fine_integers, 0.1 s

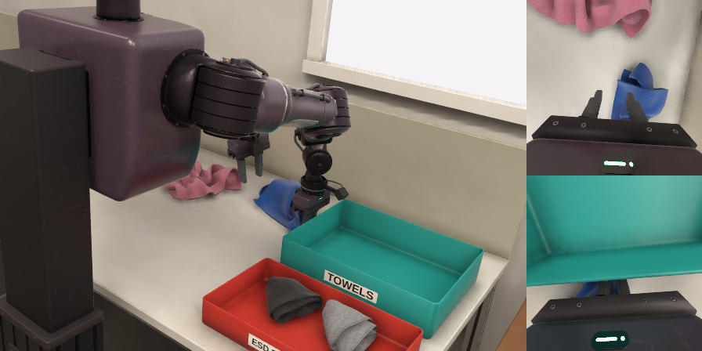R 593 -99 835, 0 0 -100, -100 0 0, 7. L 611 115 926, 17 -5 -98, 95 -25 17, 44. Base. Camera -576 -760 1551, 75 53 -39, 60 -80 8
59258,-9864,83533,-22167,22251,13,706,61069,11480,92584,23746,18291,1581,4355,0,0,0

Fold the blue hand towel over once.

59130,-9928,83226,-22198,22292,59,787,61100,11480,92558,23748,18292,1573,4355,-14,-17,4
